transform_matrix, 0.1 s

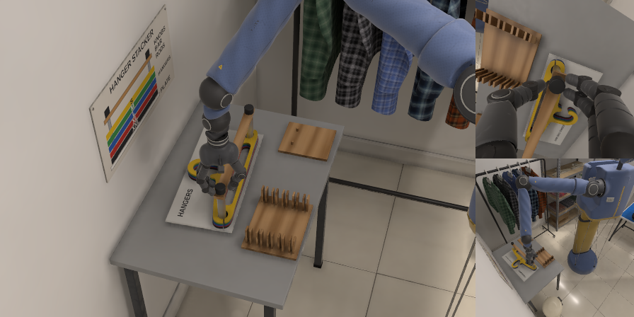R 334 -856 949, 0 1 -100, 78 -63 0, 34, tips 0 -28 176, 15 29 178, -15 28 178. Base. Camera 1211 302 2504, -45 -55 -71, -75 66 -3
matrix: 0.626 0.780 0.001 0.334 0.780 -0.626 0.007 -0.856 0.006 -0.004 -1.000 0.949; gripper: 0.034; thumb: 0.000 -0.028 0.176; index: 0.015 0.029 0.178; middle: -0.015 0.028 0.178
base: 0.000 0.000 0.000

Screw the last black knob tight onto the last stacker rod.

matrix: 0.237 0.971 -0.002 0.334 0.971 -0.237 0.007 -0.858 0.006 -0.004 -1.000 0.949; gripper: 0.037; thumb: 0.000 -0.030 0.177; middle: -0.015 0.031 0.178
